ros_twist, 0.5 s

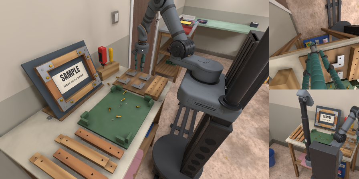R 511 -175 16, 0 0 -100, -87 -50 0, 41. Base. Camera 125 755 582, 32 -72 -62, -89 -45 7

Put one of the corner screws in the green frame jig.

twist: {linear: {x: 0.000, y: 0.000, z: -0.025}, angular: {x: 0.00, y: 0.00, z: -0.01}}
gripper: {position: 0.041}
cmd_vel: {linear: {x: 0.000, y: 0.000}, angular: {z: 0.000}}
